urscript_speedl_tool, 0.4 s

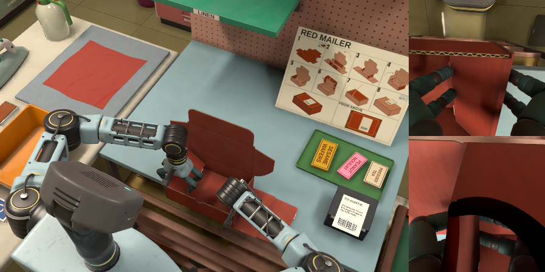R 82 1188 643, 17 92 36, -90 0 43, 0, tips 19 -6 107, 19 7 107, -19 5 106, -19 -7 107. L -111 1151 700, 0 100 -2, -91 1 43, 60, tips 18 38 120, 19 -39 120, -19 -38 120, -19 38 120. Base. Camera 2011, -3 79 61, 100 3 0

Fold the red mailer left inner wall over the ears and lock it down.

speedl(in_tool([0.000, 0.000, 0.000, 0.00, 0.00, 0.00]), a=5) # right
rq_move(254) # right
set_thumb([0.000, 0.000, 0.000]) # right
set_index([0.000, 0.000, 0.000]) # right
set_middle([0.000, 0.000, 0.000]) # right
set_ring([0.000, 0.000, 0.000]) # right
speedl(in_tool([-0.016, 0.020, 0.021, -0.02, 0.30, 0.10]), a=5) # left
rq_move(143) # left
set_thumb([0.000, -0.001, -0.001]) # left
set_index([0.000, 0.027, -0.019]) # left
set_middle([0.000, 0.000, 0.000]) # left
set_ring([0.000, -0.016, -0.012]) # left
set_base([0.000, 0.000, 0.000])
